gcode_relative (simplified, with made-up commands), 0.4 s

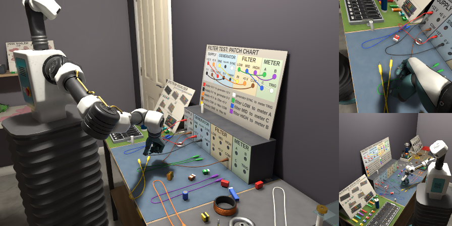R 279 -327 60, -37 16 -91, 88 38 -29, 11, tips 18 29 107, 18 65 108, 6 43 74, -10 40 66, -21 39 60. Base. Camera -386 -1209 637, 64 70 -32, 73 -69 -3

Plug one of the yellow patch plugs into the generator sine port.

G91 G1 X22.4 Y25.9 Z-7.6 A2.0 B-8.6 C-23.1 S10.5
